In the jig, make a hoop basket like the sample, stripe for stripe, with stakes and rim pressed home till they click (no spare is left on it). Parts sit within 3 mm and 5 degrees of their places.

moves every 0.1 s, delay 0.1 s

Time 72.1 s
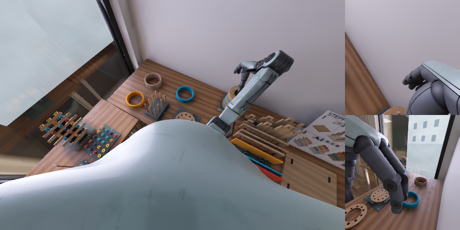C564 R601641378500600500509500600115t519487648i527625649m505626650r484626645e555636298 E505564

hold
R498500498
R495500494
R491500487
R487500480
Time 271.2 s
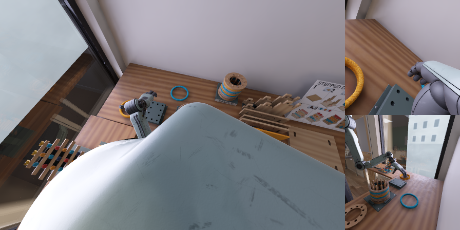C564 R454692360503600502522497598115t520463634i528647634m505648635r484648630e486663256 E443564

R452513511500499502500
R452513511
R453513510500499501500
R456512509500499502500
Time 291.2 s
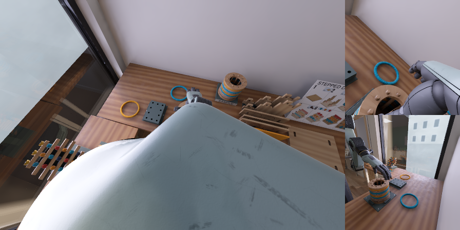C564 R528663344499600502508498600115t588521636i531663624m505668631r482659626e500663255 E443564

Rt486602452m500515491r496512493
Rt467564468
Rt476525490i499497504m500502498
Rt489496507i492472524m499474520r500489509
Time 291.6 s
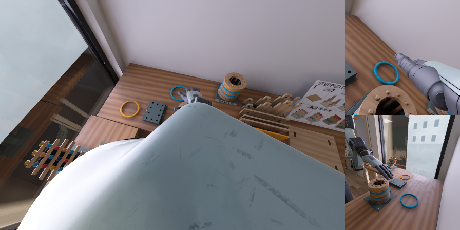C564 R528663344499600502508498600036t576622588i534671617m506683623r478671619e500663255 E443564

Rt491475517i488434536m499418526r502447524
Rt478459516i491404528m501381489r506395503
Rt458451505i497414509m503402452r508394458
Rt454452497i501447497m503451443r506433443
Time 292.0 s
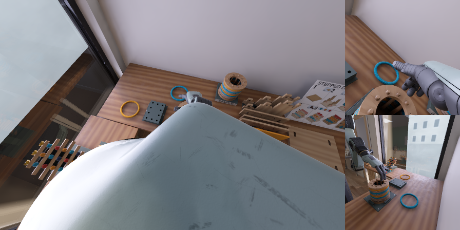C564 R528663344499600502508498600000t574604603i522580653m506564622r484568626e500663255 E443564

Rt456452496i501480496
Rt462454491i499492498m501497489
Rt464455489i499494498m500499497r500499492
R501500500501499500500t463452488i499494498r500500494
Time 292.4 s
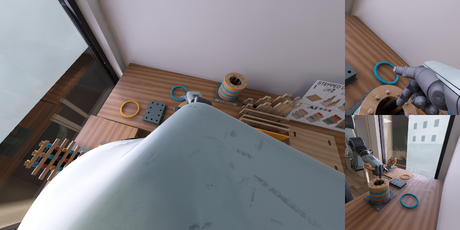C564 R528663344499600502508498600000t568601609i521567652m508552590r486548585e500663255 E443564

R504500501502497500500t465454489i498493498
R508501501503495500500t466454489i497495498
R512501502505492500500t465452487i497494498
R514502503506489500500t467453489i497493498
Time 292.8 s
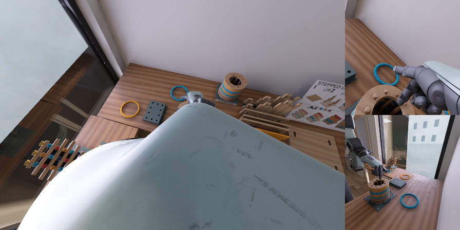C564 R532664345498600507499493600000t555604616i522566651m508552590r486548580e501663255 E443564

R515502503506489501500t479449480i496494497
R515502503506489501500t487459491i496499499
R515502502506489500500t494488497
R515502503506489500500t497495499i497496499
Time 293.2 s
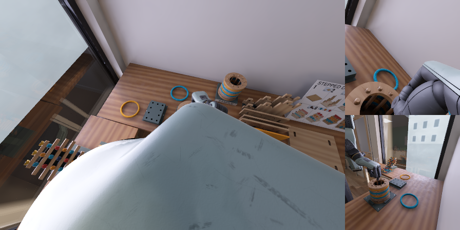C564 R538665346496599515482484597000t534555596i523561650m508552590r486548580e505663256 E443564

R515502503506489500500t498497500i498497499
R513502502505491501500i498498499
R509502502504493501500t497499500i498500500
R504501501502496500500t497500500i499500500
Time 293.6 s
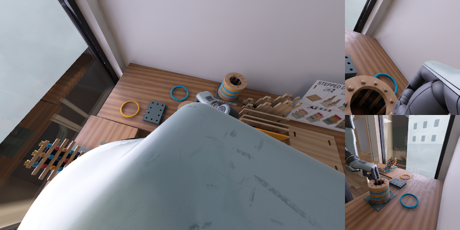C564 R543665348492597522468476592000t532552597i523558649m508552590r486548580e509662258 E443564

R501500500t497501500
Rt497501500
R500500500500500500500
hold
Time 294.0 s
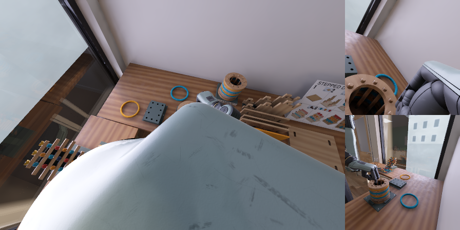C564 R544665348492597523467476591000t528553597i523558649m508552590r486548580e510662258 E443564

R500504500i500499500
R500511499t499500500
R500514499
R500512499
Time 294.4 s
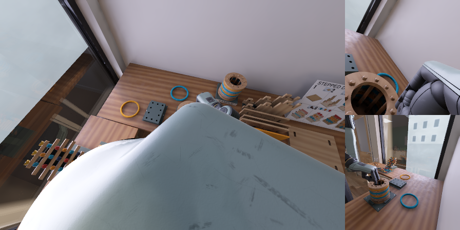C564 R544669348492597523467476591000t528553597i523557649m508552590r486548580e509662257 E443564

R500511500
R500510500
R500511499
R500514500
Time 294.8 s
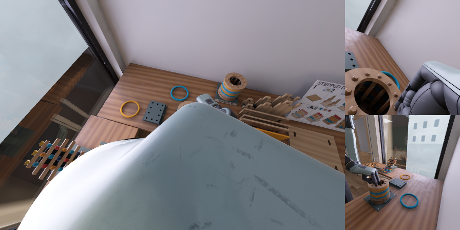C564 R544672348492597524467475591000t527552597i523557649m508552590r486548580e508662256 E443564

R500515500
R500516500
hold
hold
R500504500
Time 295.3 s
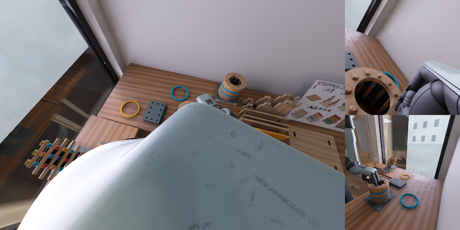C564 R544672349492597525467474591000t527552597i523557649m508552590r486548580e508662257 E443564

R498494502
R490493514
R483495523
R486501516
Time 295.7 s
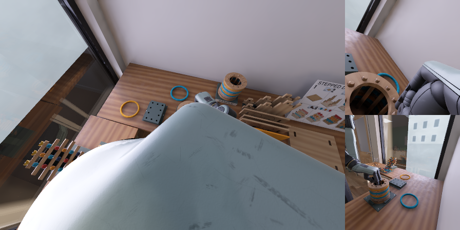C564 R540670353492597522467476591000t527552597i523557649m508552590r486548580e508662258 E443564

R495507505
R500509500
R501509499
R500513499
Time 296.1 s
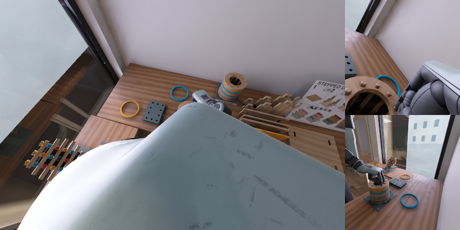C564 R539672355492597523467475591000t527552597i523557649m508552590r486548580e507662258 E443564

R500515500
R500516500
hold
hold
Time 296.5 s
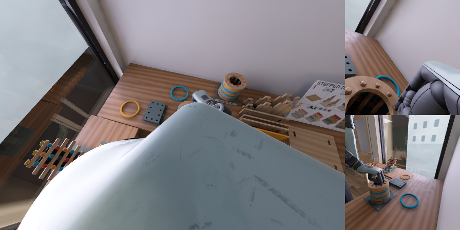C564 R539672355492597525467474591000t527552597i523557649m508552590r486548580e507662259 E443564

R500504500
R497494500
R484493505
R473495508
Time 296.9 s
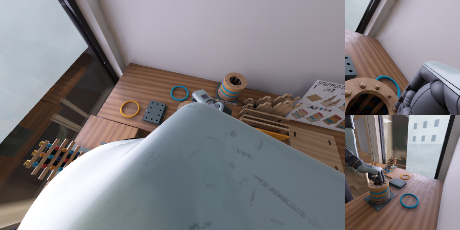C564 R535670355492597523467476591000t527552597i523557649m508552590r486548580e506662258 E443564

R479501505
R493506501
R501510500
R502511500
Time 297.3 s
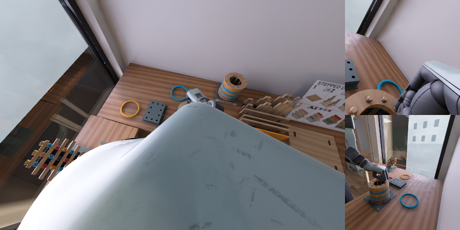C564 R531671357492597523467476591000t527552597i523557649m508552590r486548580e504663257 E443564

R501513499
R500515499
R501516500
hold
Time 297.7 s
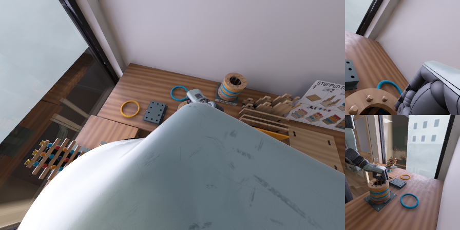C564 R531672358492597525467474591000t527552597i523558649m508552590r486548580e504663257 E443564

hold
hold
R500504500
R498494499
